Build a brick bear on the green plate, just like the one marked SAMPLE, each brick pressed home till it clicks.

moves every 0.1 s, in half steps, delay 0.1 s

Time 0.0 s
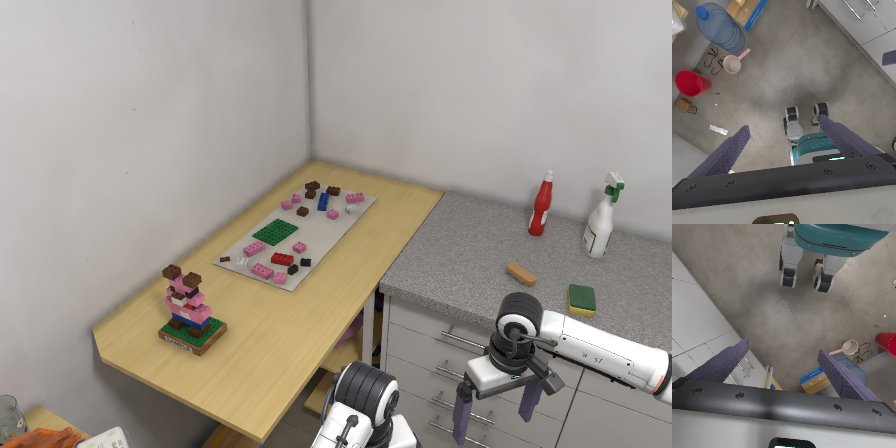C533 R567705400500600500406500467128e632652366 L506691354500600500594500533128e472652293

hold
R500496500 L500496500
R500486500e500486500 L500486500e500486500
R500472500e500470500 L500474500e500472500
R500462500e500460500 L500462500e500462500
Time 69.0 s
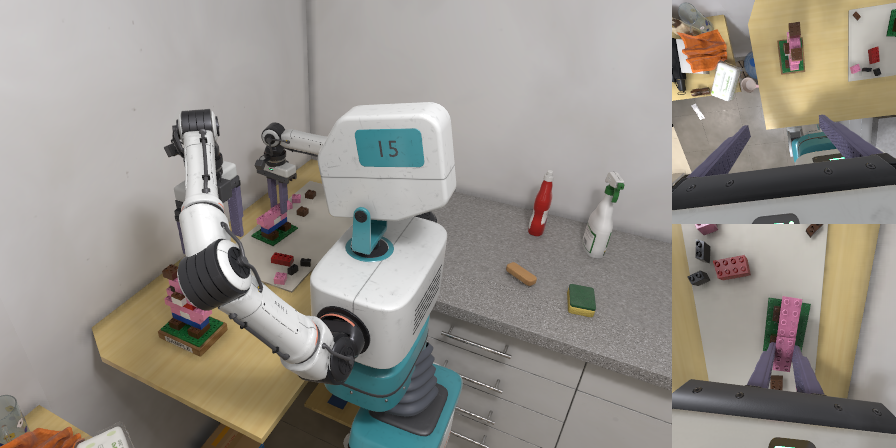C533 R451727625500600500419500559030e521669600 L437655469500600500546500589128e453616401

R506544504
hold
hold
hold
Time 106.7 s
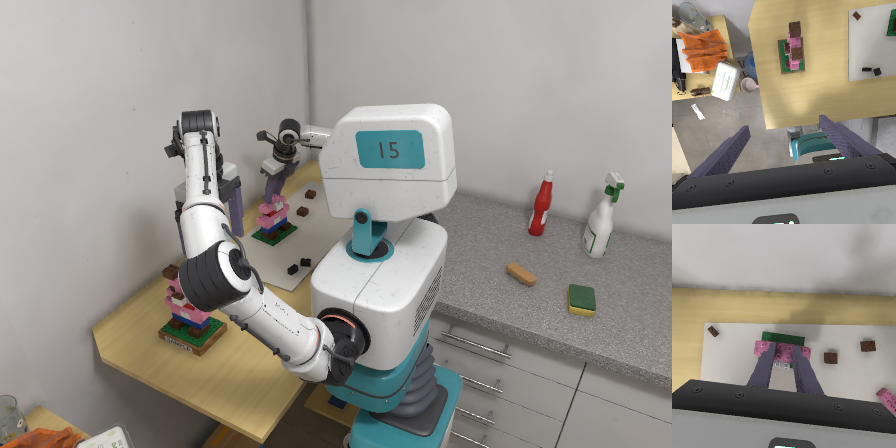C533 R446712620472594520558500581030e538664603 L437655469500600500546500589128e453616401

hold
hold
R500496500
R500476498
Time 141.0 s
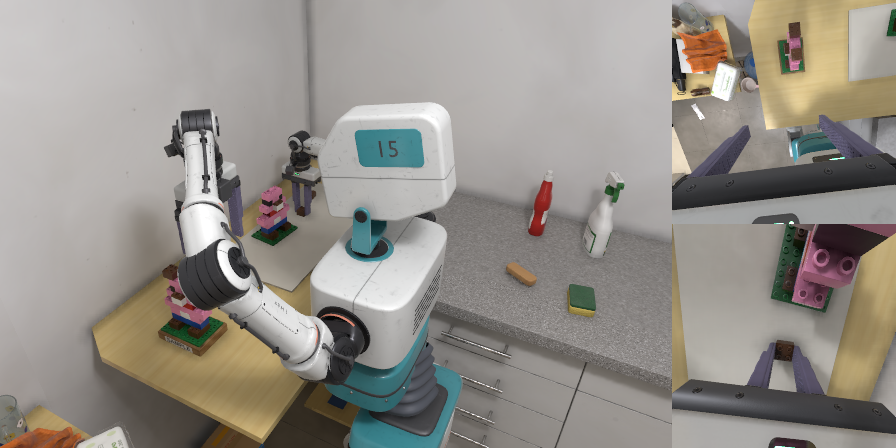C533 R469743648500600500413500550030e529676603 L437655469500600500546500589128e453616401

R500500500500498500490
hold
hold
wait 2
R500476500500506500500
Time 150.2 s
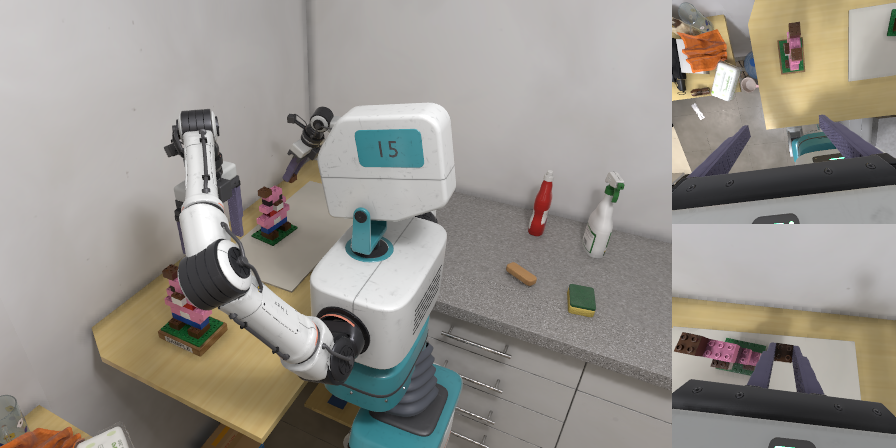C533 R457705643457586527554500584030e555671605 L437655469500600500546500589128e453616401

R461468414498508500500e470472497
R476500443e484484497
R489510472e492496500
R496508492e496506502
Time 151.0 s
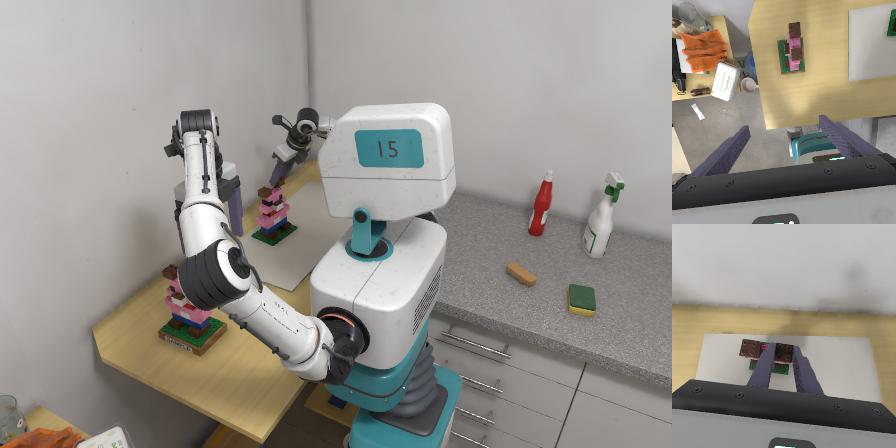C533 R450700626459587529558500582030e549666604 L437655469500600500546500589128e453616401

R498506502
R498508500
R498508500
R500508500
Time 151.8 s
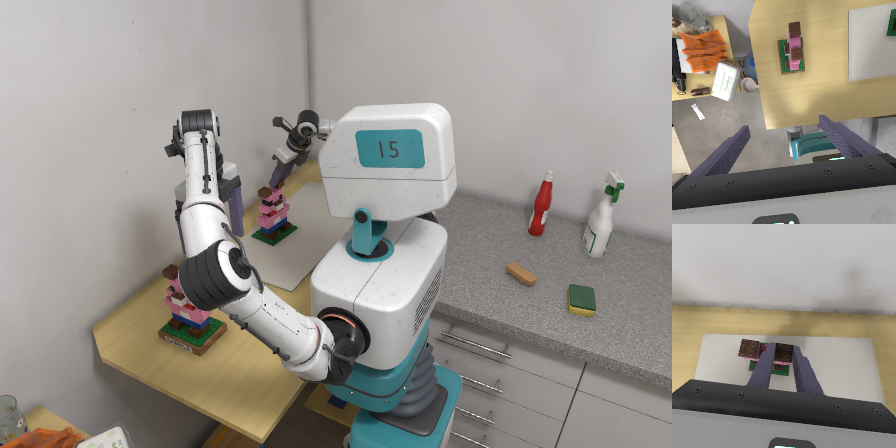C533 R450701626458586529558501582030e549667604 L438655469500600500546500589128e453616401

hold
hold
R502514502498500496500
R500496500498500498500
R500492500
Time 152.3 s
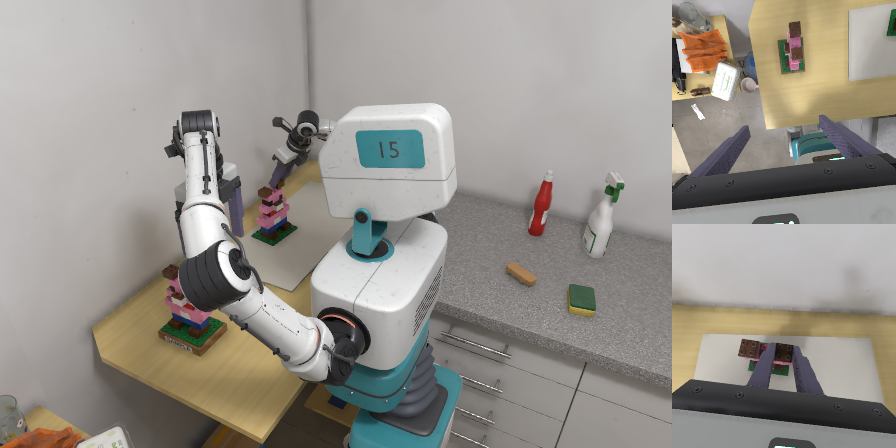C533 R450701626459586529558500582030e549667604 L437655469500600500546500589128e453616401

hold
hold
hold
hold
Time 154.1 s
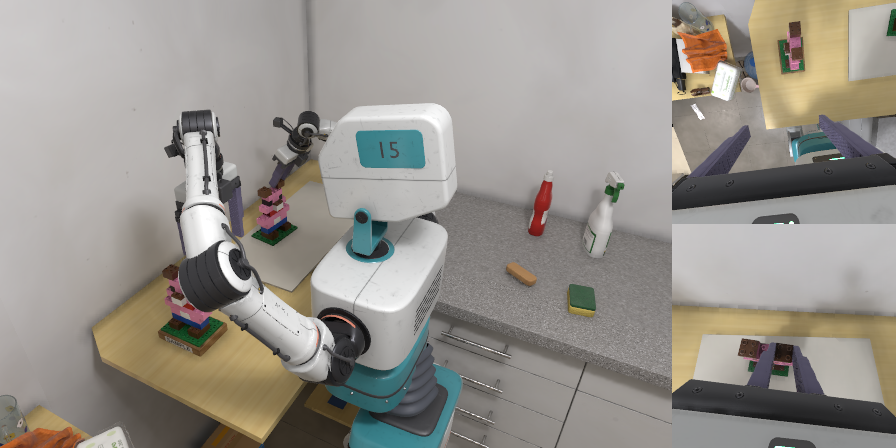C533 R450701626457585530558500582030e550668605 L438655468500600501546500589128e453616401

hold
R506548502496500492500
R506550502
R506552502492500492500
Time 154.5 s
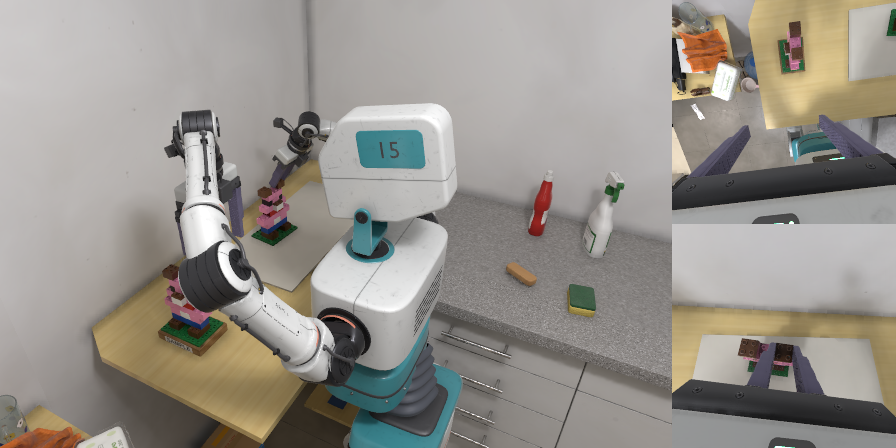C533 R450701626457585531558500582030e550668605 L438655468500600501546500589128e453616401

R502544504492500492500
R502544504492500488500
R502544502495500486500
R504542500498500488500
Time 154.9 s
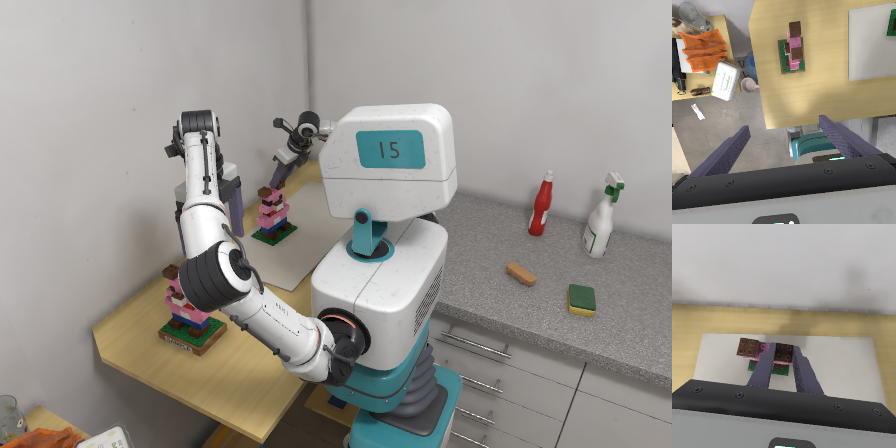C533 R450702627459586529557501582030e549668605 L438655468500600501546500589128e453616401

R504544500500500490500
R504546502
R504550502496500492500
hold
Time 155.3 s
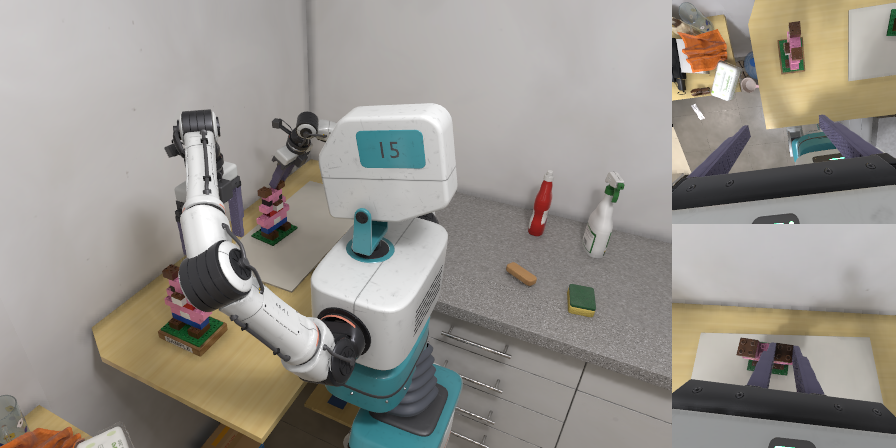C533 R450702626459586530558499582030e549668605 L438655468500600501546500589128e453616401

R504552502494500492500
hold
hold
R502526502496500496500
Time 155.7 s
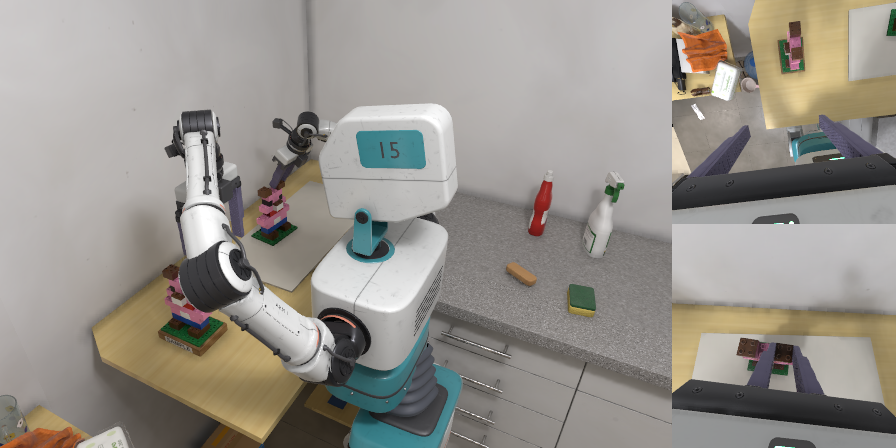C533 R450702626459586530558499582030e549668605 L438655468500600501546500589128e453616401

R500506500498500498510
R498500500498500500500
hold
hold
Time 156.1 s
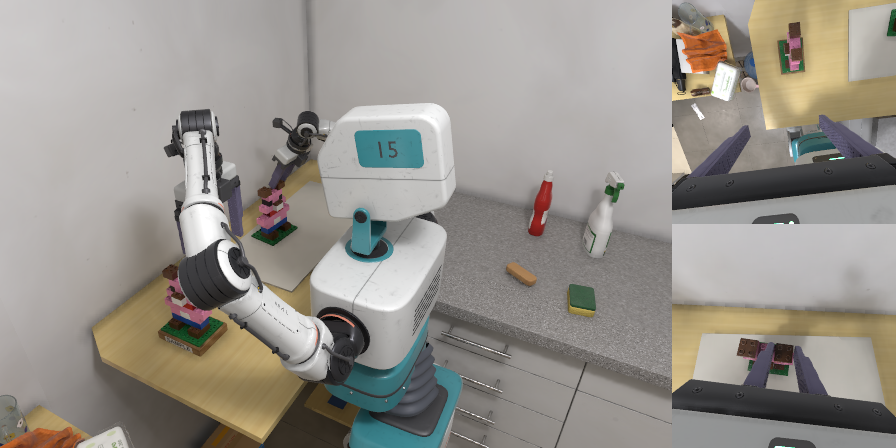C533 R450702627459586529558500582040e549668605 L437655469500600500546500589128e453616401

R500496498
R506474492
R519452481500500500540
R548450450500500500540
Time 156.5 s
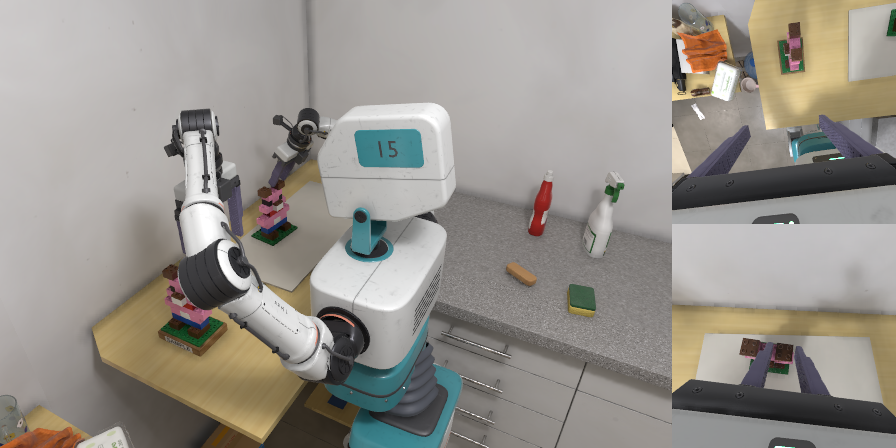C533 R451698625459586529558500582051e549667605 L437655469500600500546500589128e454616401

R575460423500500500538
R575472425
R556484444
R529494469
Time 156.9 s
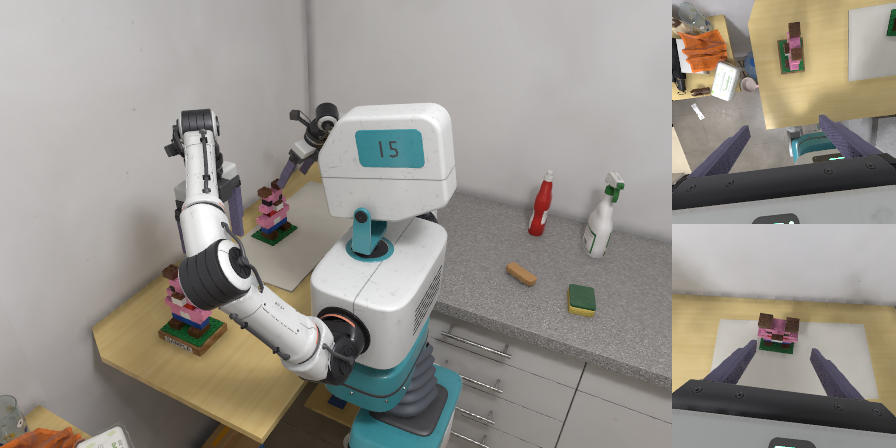C533 R465690611458586529558500582099e558667604 L437655469500600500546500589128e453616401

hold
hold
hold
hold
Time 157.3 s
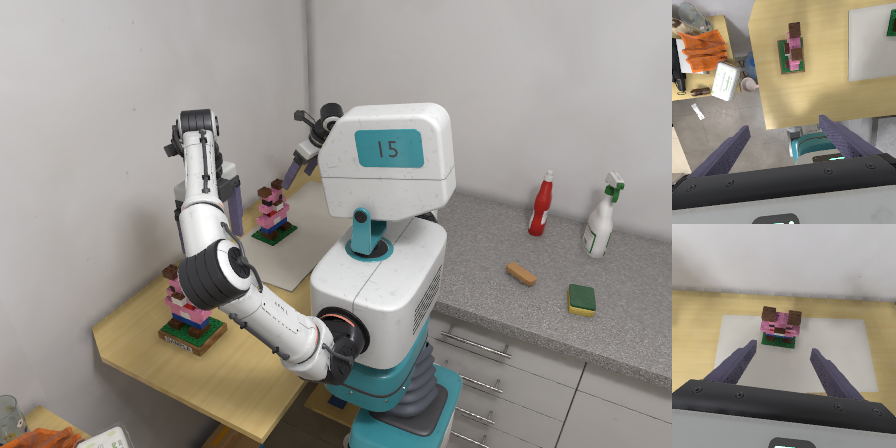C533 R467690609459586529558500582099e560667604 L437655469500600500546500589128e453616401

hold
hold
hold
hold
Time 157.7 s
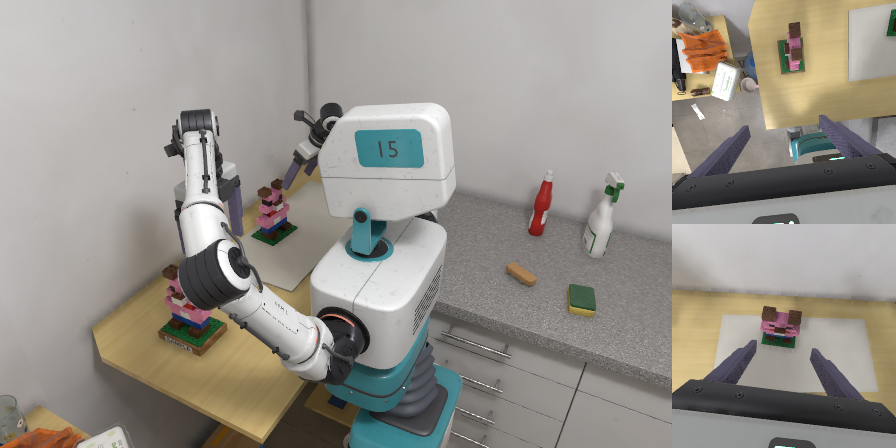C533 R467690609459586529558500582099e560667604 L437655469500600500546500589128e453616401

hold
hold
hold
hold
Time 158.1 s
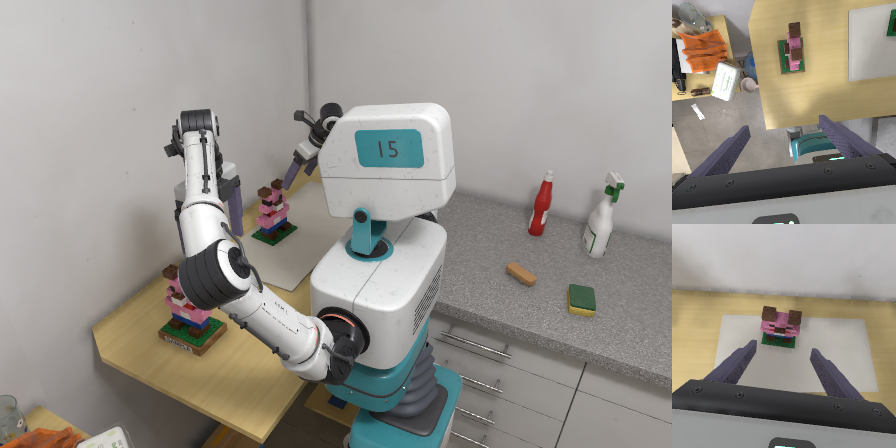C533 R467690609459586529558500582099e560667604 L437655469500600500546500589128e453616401

done
